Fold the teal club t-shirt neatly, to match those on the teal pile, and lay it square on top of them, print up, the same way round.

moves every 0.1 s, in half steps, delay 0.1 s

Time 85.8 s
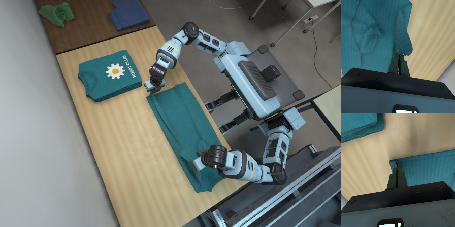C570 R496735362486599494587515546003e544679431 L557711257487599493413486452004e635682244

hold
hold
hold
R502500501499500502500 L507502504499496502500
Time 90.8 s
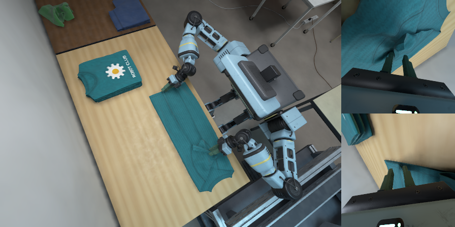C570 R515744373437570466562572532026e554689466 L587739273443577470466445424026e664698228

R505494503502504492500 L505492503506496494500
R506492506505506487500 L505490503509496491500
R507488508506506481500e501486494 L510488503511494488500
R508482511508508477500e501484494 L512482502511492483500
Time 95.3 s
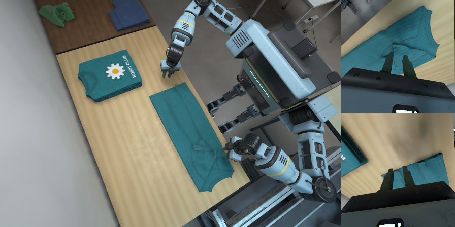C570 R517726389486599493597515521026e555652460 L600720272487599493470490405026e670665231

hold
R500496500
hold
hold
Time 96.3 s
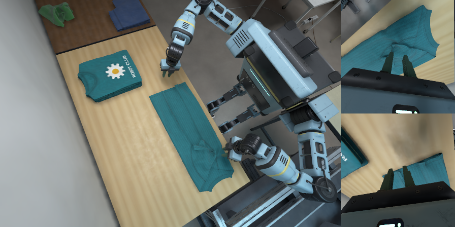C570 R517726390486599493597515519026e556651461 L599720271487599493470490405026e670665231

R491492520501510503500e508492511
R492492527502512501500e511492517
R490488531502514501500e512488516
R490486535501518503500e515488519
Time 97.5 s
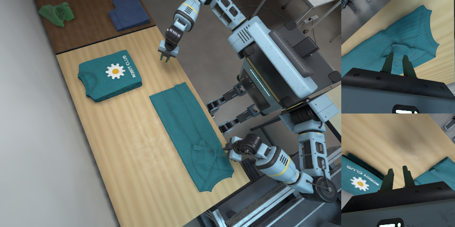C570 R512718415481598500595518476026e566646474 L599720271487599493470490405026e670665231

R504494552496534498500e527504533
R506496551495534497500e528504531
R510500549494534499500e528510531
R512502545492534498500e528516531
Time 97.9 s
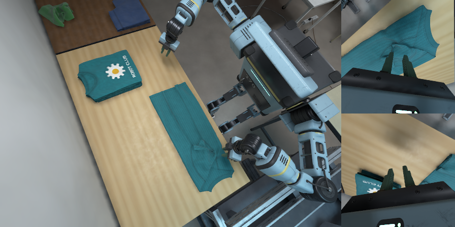C570 R513717426482598501587516453026e572646481 L599720271487599494470490405026e670664231

R515506540491534495500e527520530
R518510535491534495500e527524530
R520514527489534494500e524526527
R522518519489534492500e520530522
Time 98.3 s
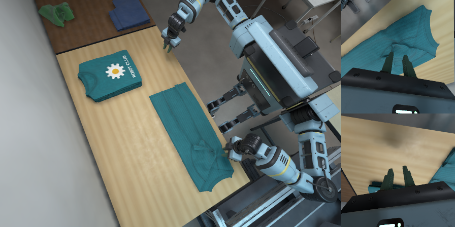C570 R517719434485599498572510431026e578651488 L599720271487599493470490405026e670664231

R521520511489532492500e518536521
R521522503487530491500e514538517
R523522495487528491500e511538513
R524524486488526489500e508542511
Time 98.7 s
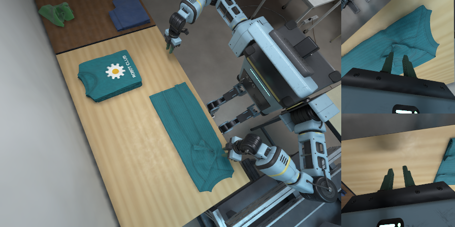C570 R522724436490599491554498416026e582659493 L599720271487599493470490405026e670664231

R523524478488524489500e502544505 Le500496500
R522524471487524486500e499544502
R524524461487522486500
R522516455489518487500e487544491 L500498500
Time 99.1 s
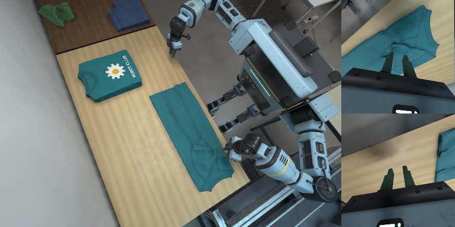C570 R526729430497598483537485408026e583668494 L599720272487599493470490405026e670664231

R522516451491516488500e484542487
R521512445491514488500e480536482
R523510442493512487500e477530480
R521504441495510488500e474528477
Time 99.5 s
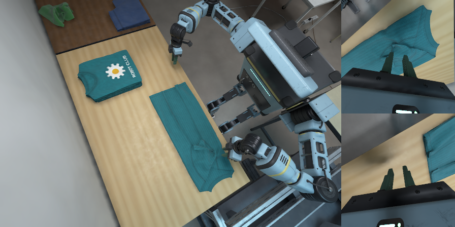C570 R531732419504597476525476406026e580677491 L599720271487599493470490405026e670664231

R521502441497508489500e471524473
R521500441496508491500e471518470
R519496440498506492500e469514469
R520492443502504492500e465508465
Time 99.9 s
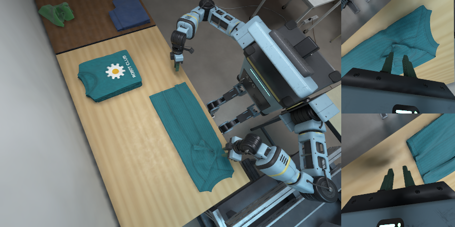C570 R536732406509596473517472406026e574682486 L599720272487599493470490405026e670664231

R520490447503504495500e465502463
R519490449503504495500e467498464
R519488453505504496500e469494465
R518486459507502499500e471490466
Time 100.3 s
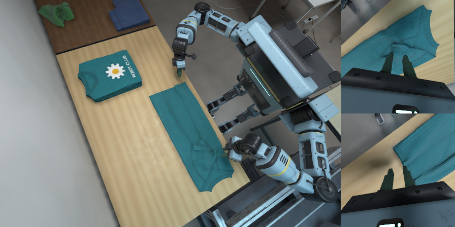C570 R540730394513596475513474404026e567683479 L599720271487599493470490405026e670664231

R516486463507502499500e473486470
R515486465507502499500e473482467
R514486471508502502500e476480469
R512486474510504503500e478480470
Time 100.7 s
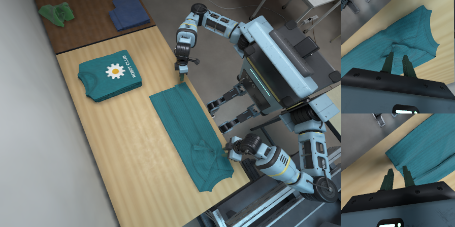C570 R543727386513597481511479403026e560680471 L599720271487599493470490405026e670664231

R510486478510504503500e480478471
R508486481511504506500e481472472
R506486485511502506500e484472475
R506486489509502505500e486474479
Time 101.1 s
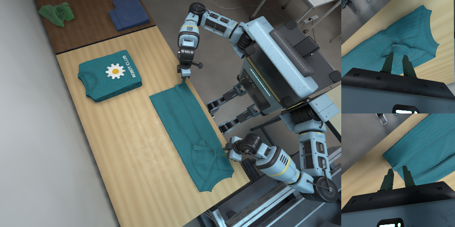C570 R545724382509599488509487401026e556675465 L599720271487599493470490405026e670664231

R505488491509504505500e489476483
R504488493509504505500e490476481
R501488494508504507500e492478482
R500492496506504506500e493480483
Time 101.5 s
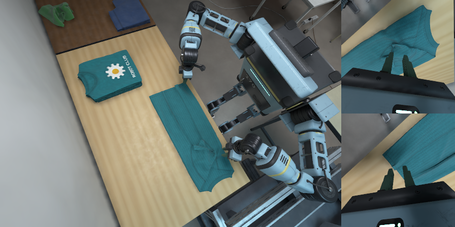C570 R546721380505600494507494400026e553669461 L599720271487599493470490405026e670664231

R502492496504502505500e496478486
R501494498505502503500e496482486
R500494500505502503500e497484489
R500496500504502502500
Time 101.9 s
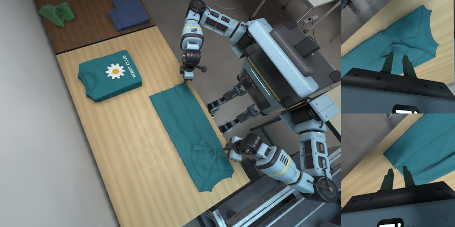C570 R546720380502600499505498400026e552665458 L599720271487599493470490405026e670664231

R500496500501502503500
hold
R498498499502500501500
hold
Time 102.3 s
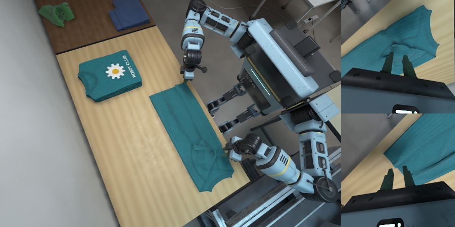C570 R546719380500600499504499400026e552664457 L599720272487599493470490405026e670664231

R500500500
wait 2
B500499501
B501495504
B502491508
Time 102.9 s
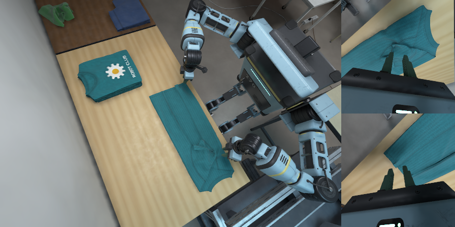C570 R546719379500600500504500400026e551664457 L599720271487599493470490405026e670664231

B503487512
B504483515
B504479518
B505475521
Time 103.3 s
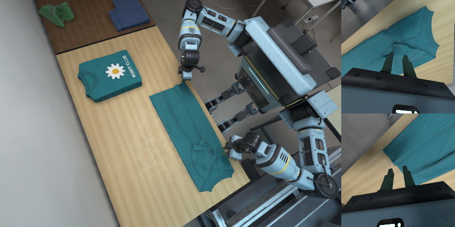C570 R542719379500600500507500400026e545664457 L599720273487599493473490404026e671664235

B506472524
B507469527
B508467529
B508465530
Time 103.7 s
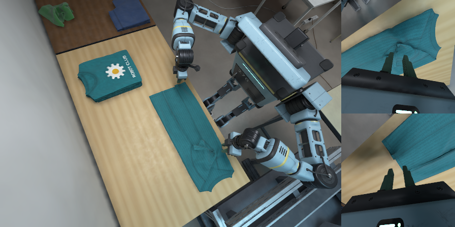C570 R534719379500600500514500401026e532664457 L599720277487599492480490403026e673664244

B508464531
B508463533
B509462534
B509462534
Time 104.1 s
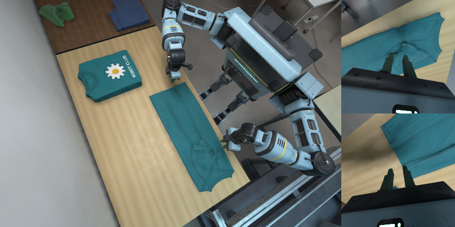C570 R524719378500600500524500403026e515664455 L598720283488599491489490401026e675664257

B509462533
B509463532
B508464531
B507466530
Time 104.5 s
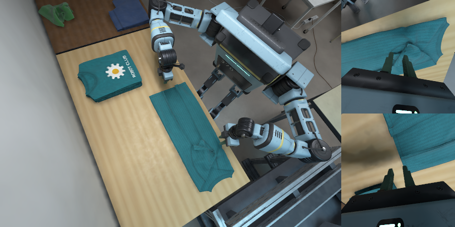C570 R513719376500600500533500406026e496664451 L596720288489599490499490401026e676664270

B507468528
B507471526
B506474523
B505477520
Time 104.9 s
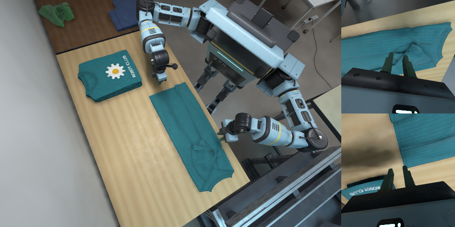C570 R504719373500600500541500409026e481664447 L594720293490599489507490401026e675664281

B504480517
B503484514
B502488510
B502493506
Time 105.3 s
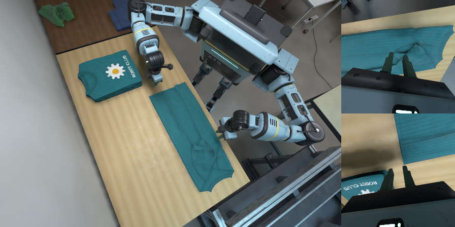C570 R499719371500600500546500411026e472664443 L593720296491599488513490401026e674664289

hold
hold
hold
hold
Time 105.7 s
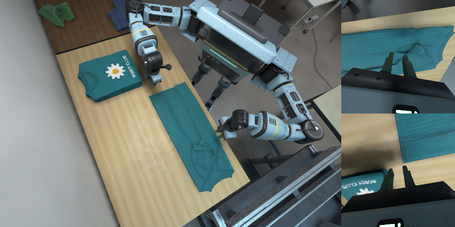C570 R498719370500600500547500412026e470664442 L593720296491599488514490401026e674664290

hold
hold
hold
E498501
E483502
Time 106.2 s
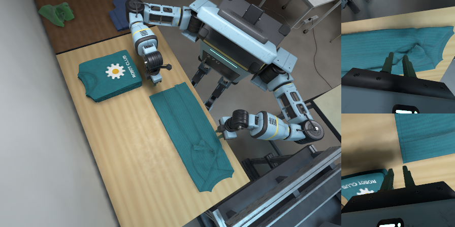C570 R498719370500600500547500412026e470664442 L593720296491599488514490401026e674664290

E456505
E426508
E410510
E415509
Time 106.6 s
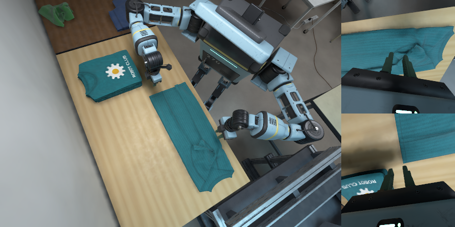C570 R498719370500600500547500412026e470664442 L593720296491599488514490401026e674664290

E442506
hold
hold
hold
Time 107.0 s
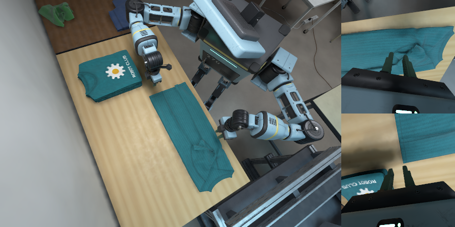C570 R498719370500600500547500412026e470664442 L593720296491599488514490401026e674664290

hold
hold
hold
R501502498 L494500511
R501504498 L490500522500498500500
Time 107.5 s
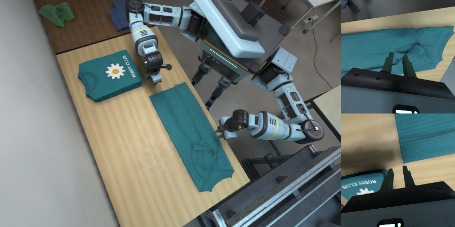C570 R498719370500600500547500412026e470664442 L593720296491599488514490402026e674664290

R502508496 L484500534501496498500
R503510495500500500503 L479500543503494499500
R504510493 L474500552503494499500
R504512493 L471500562503494499503
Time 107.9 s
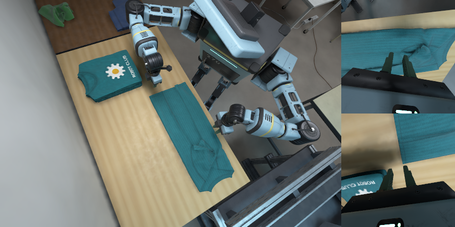C570 R498721369500600500547500412029e470664441 L589720304492599489517491402026e669663289

R504516493 L466502572504492497500e433490494
R505518491500500500503 L462504579504490497500
R505518491 L459504580505490498500
R505520491 L460504583505490498500
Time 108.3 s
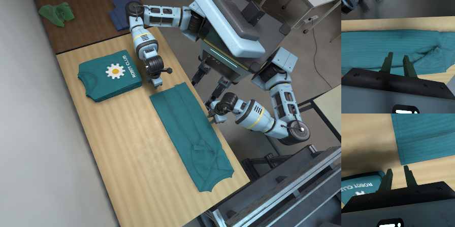C570 R499724368500600500547500412032e470665439 L582721320494599491523492403029e655662288

R505520491 L461504581504490497500
R504520493498500499503 L462506579503490499503e413496514
R504520493 L461506577504490500500
R504520493 L464506576505490498500
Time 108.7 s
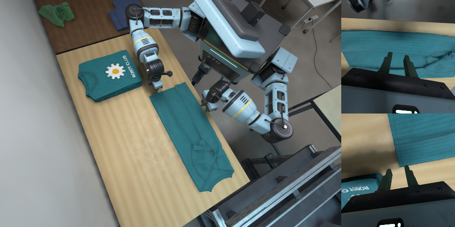C570 R500728366500600500547500412035e470667437 L574722337496600493530495405032e636662290

R504518493 L466506572505490498500
R505520496 L465508570505490498500
R505520496 L463510569505490498500
R503520495 L465510570504490497504
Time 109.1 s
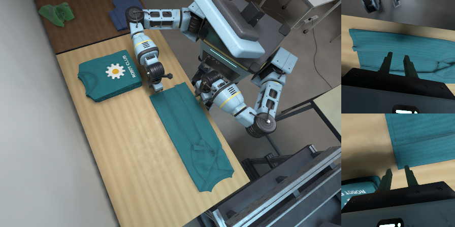C570 R501733365500600500547500412035e470669436 L566723353498600496538497407032e619663295

R501520494 L467510566503490499500e434504539
R503522495 L466512563504490500500e440504540
R503522495 L467514562504490500500
R503520495 L470518561503492499500
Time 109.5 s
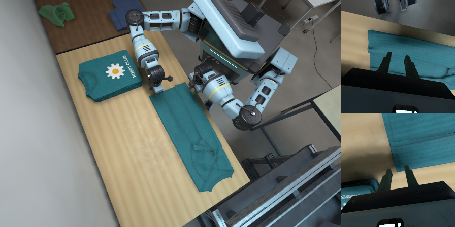C570 R501737364500600500547500412035e470672434 L559726367500600499545499410036e605665304

R502522496 L471532557
R502520496e502502492 L473544551
R501518498 L475550543502500501500
R501514498 L479552539
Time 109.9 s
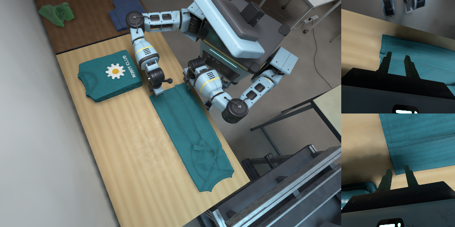C570 R502742363500600500547500412035e471673432 L552735380500600500547500412036e593671315

R501514498 L483548532
R501510498 L487540525
R501510498 L491530518
L492522514
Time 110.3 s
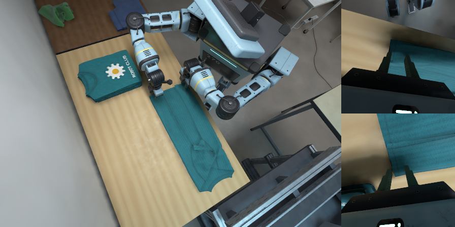C570 R502744362500600500547500412035e471674432 L550743385500600500547500412036e589676319

R500504500 L496512507
hold
hold
hold
R501500498
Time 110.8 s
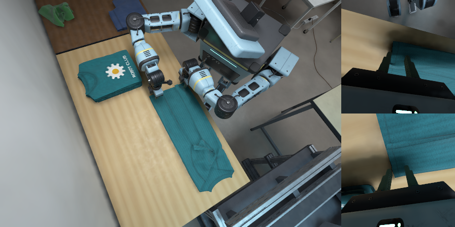C570 R502745362500600500547500412035e471675432 L549745387500600500547500412036e588678321

R503500495 L502502496
R505502491 L504504493
R506504492502500501500 L505506491
R506506492 L504506493
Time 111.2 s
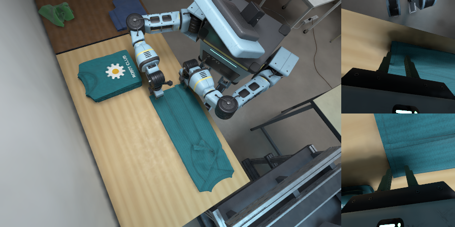C570 R503745361500600500547500412035e471675431 L549746386500600500547500412036e588678320

R503508495 L503508495500502500500
R500510496 L501510498
R501512498 L500510500
R500512500 L500512500
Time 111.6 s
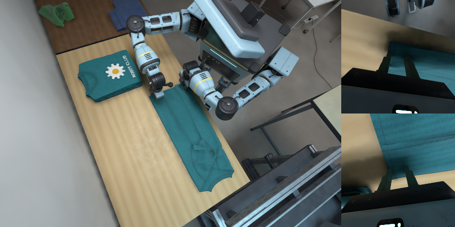C570 R503747360500600501547501412035e472676429 L550747385500600500546500411036e589679319

R500512500 L501512498
R500512500 L500512500
R500512500 L498510499e496496503
R500510500 L500510500e495496504
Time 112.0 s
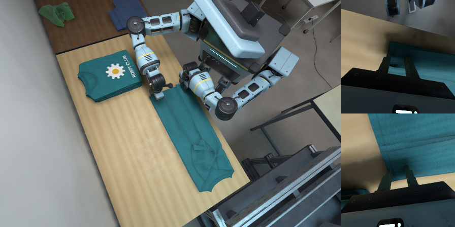C570 R503750360500600501547501412035e472678428 L550750385500600500546500411036e589680320

R500498500 L500498500e504506497
R500496500 Le503508499
hold
hold
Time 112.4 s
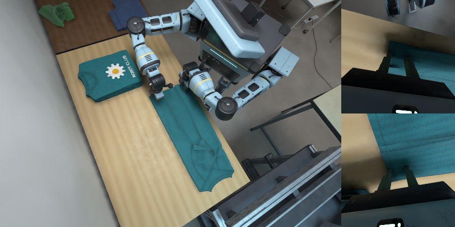C570 R503750360500600501547501412035e472677428 L550750385500600500546500411036e589680320

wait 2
L500502500
R500504500 L500504500
R500506500
R500508500 L500504500
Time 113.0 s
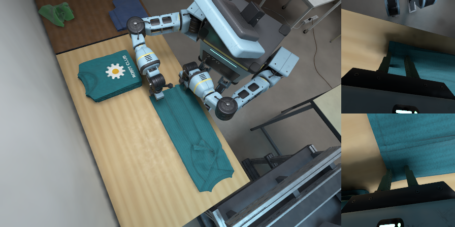C570 R503750360500600501547501412035e472677428 L550750385500600500546500411036e589680320

R500508500 L500506500
hold
hold
hold
R500506500500500500495 L501506498500500500494
